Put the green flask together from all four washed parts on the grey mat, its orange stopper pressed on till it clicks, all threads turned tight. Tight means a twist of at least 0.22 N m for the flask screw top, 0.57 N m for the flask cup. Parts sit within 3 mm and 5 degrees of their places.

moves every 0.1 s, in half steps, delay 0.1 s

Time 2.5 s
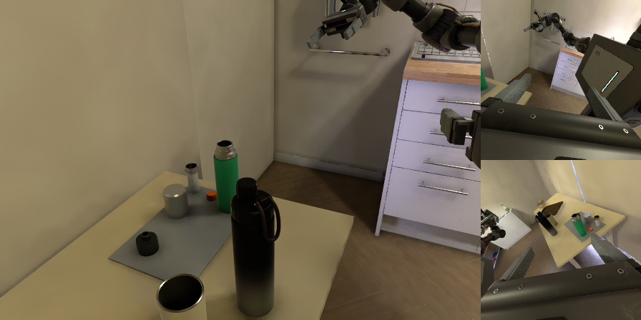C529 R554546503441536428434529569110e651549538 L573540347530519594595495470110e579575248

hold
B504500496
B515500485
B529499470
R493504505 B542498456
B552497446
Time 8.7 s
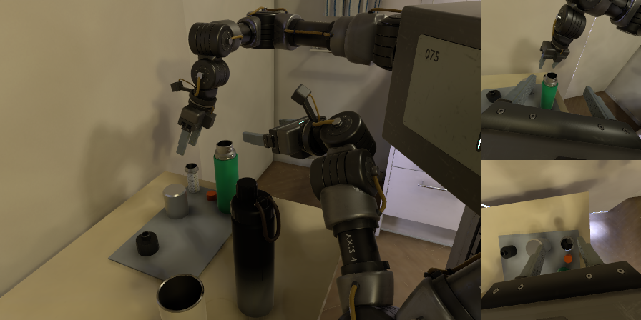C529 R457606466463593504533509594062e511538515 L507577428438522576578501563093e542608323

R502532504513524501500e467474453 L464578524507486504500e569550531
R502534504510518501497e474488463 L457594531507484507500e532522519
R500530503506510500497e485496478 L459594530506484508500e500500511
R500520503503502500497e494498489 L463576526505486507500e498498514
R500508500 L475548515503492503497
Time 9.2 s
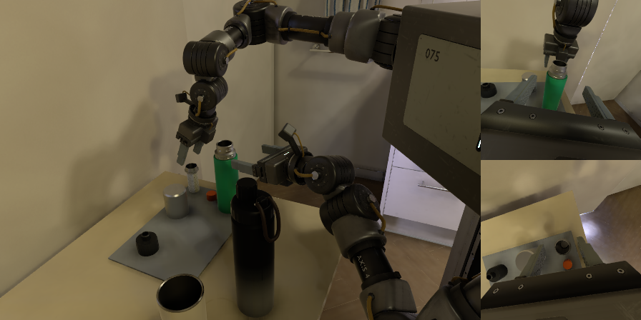C529 R457615468465591521551500586059e504532504 L497599436429515569569500572090e553617329

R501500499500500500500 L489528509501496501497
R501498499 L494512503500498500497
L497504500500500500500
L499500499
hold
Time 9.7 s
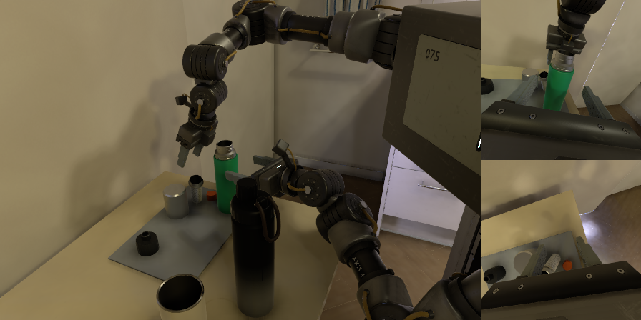C529 R457615468465591521551500586059e504532504 L494605438427514567568500574087e554617330

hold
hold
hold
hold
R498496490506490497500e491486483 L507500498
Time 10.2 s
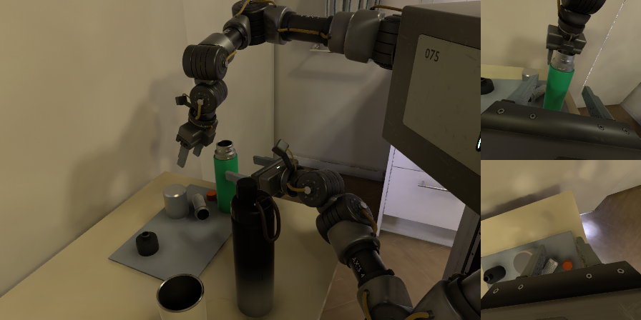C529 R457615468465591521551500586059e504532504 L494605438427514567568500574087e554617330

R493488478511476491500e483466465 L515498498e494496495
R487478458521456484500e472438436 L527496495e490494493
R482470446529440478500e467428412 L534494493e500500494
R479464437533432473500e469432401 L539496493e514510499
R479464434534428472500e476438393 L539496496
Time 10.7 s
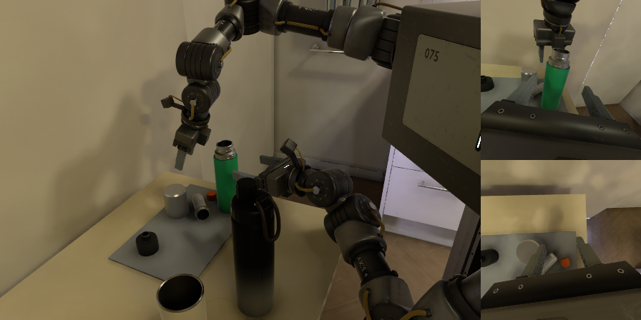C529 R455611460468592524522483596059e499521492 L499604437427514567568500574087e553617329

R479464434533426470500e482450396 L530496497
R480466436531426469500e486464403 L518496498
R489478441530424465500 L510498498
R504496449530424465500
R524520462528424463500
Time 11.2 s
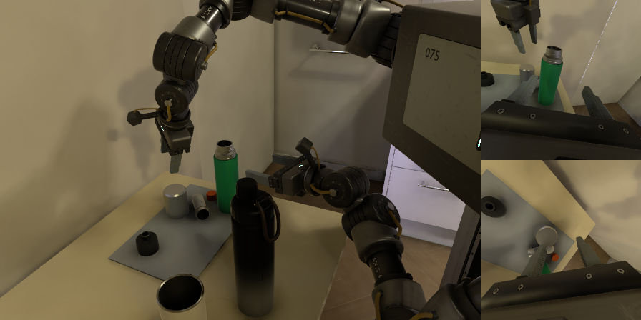C529 R450603443476592532451460578059e494509465 L506603436427514567568500574087e557619330

R540540471527424462500
R550552478525426461500
R553556481524426459500
R553558481522430461500 L500500500
R550556481520432461500e497526451
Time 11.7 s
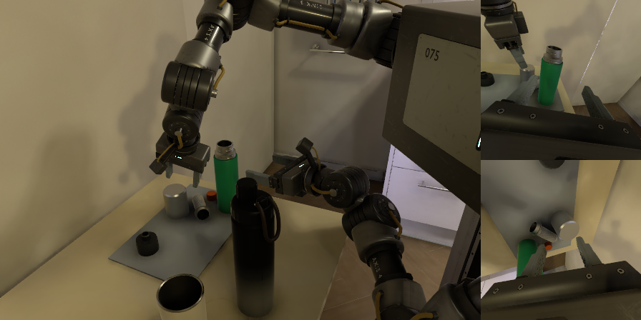C529 R460613435483590540404475516059e492513451 L506603436427514567568500574087e557619330

R540552486514446467500e497528459
R528544490509466478500e497528470
R515534495505482488500
R504522498
R500510500
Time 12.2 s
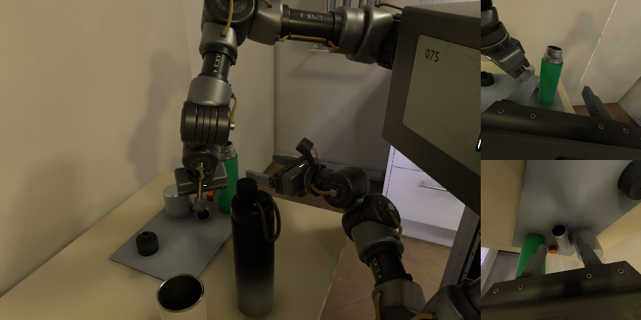C529 R469626432488589544404500473059e491520441 L506603436427514567568500574087e557620330

hold
hold
R500512500497500500500
R500526500
R500540500496500499500
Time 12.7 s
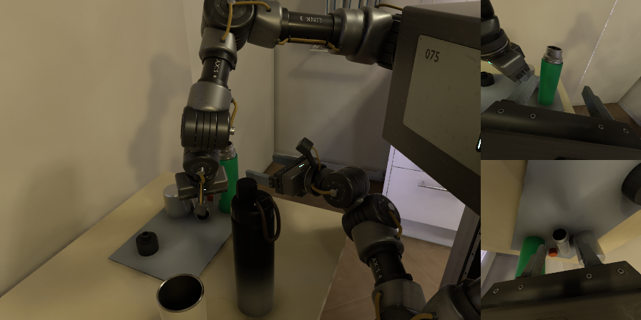C529 R469629432488589543404500472059e490522441 L506603436427514567568500574087e557620330

R500544500494498500500e493538510
R500536500e494536516
R500522500e496528510
R500510500e498514511
Re499504507
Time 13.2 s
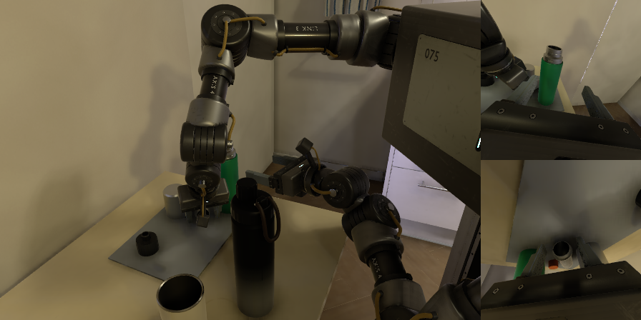C529 R469638432487590541404500472059e489531443 L506603436427514567568500574087e557619330

hold
hold
R501500499500500500460
R501500499500500500460
R500500500500500500460
R500500500500500500460
